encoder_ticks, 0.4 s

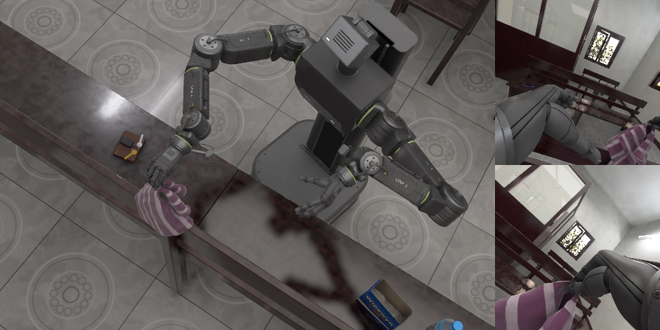R joints 103 27 -88 76 36 -42 63, 744 -76 646, 68 14 -72, 70 15 70, 0, tips 13 34 106, 14 44 106, 4 39 106, -11 38 102, -24 40 92. L joints 120 76 -81 133 64 -67 127, 478 213 700, 61 -67 -43, -76 -64 -8, 81, tips 13 10 103, 18 -89 104, 3 -89 105, -11 -90 102, -24 -88 86. Torso joints 593. Camera 1048 469 2161, -32 -26 -91, -74 67 7
3224,2360,1048,2907,2458,1572,2759,0,13,34,106,14,44,106,4,39,106,-11,38,102,-24,40,92,3415,2912,1132,3566,2780,1284,3493,81,13,10,103,18,-89,104,3,-89,105,-11,-90,102,-24,-88,86,593

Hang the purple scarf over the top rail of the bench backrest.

3215,2363,1049,2913,2447,1573,2767,0,15,56,96,16,30,100,4,34,103,-11,39,102,-23,40,92,3416,2912,1132,3566,2780,1284,3493,81,13,10,103,18,-89,104,3,-89,105,-11,-90,102,-24,-88,86,593
